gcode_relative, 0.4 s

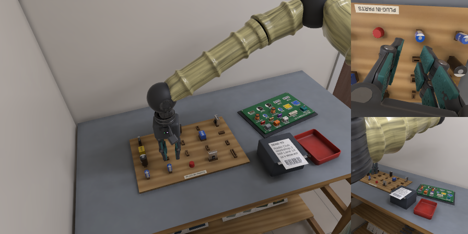R 712 14 83, 0 -1 -100, 58 81 -1, 30. Base. Camera 170 311 766, 65 -40 -65, -59 -80 -9

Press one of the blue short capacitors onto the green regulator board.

G91 G1 X8.0 Y78.9 Z-5.7 A0.0 B0.0 C11.1 S30.4
